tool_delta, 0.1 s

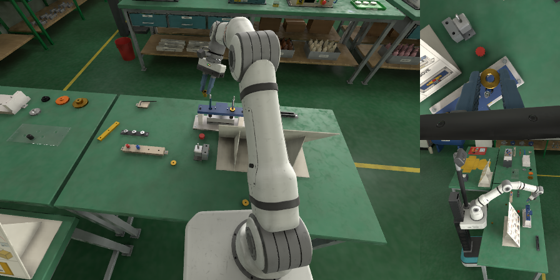R -20 521 661, -27 89 -37, -81 0 59, 24. Base. Head -2 53. Camera 764, 0 80 60, 100 0 0

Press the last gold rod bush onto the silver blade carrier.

R488496494499499500477 B500500500 E501500
